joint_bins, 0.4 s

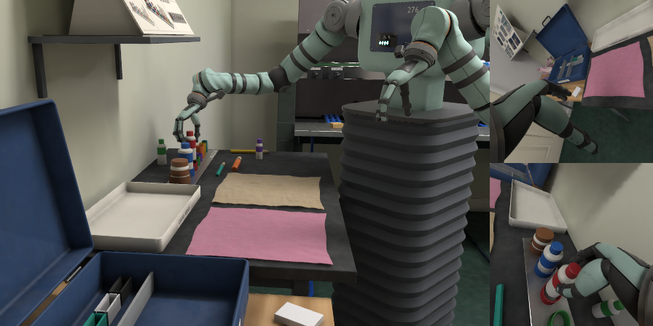R joints 9 45 3 83 78 -68 18, 470 -447 104, 2 26 -97, 100 -6 0, 28, tips 13 19 104, 18 60 105, 4 59 105. L joints 20 26 -12 137 79 -148 93, 383 202 258, 0 0 -100, -100 0 0, 81, tips 13 10 103, 18 -89 104, 3 -90 105. Torso joints 400. Base. Camera 1230 736 413, -62 -74 -26, -77 64 0

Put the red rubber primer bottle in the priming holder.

129 126 126 124 125 130 125 43 128 128 128 128 128 128 128 128 128 128 128 128 128 128 128 128 255 128 128 128 128 128 128 128 128 128 128 128 128 128
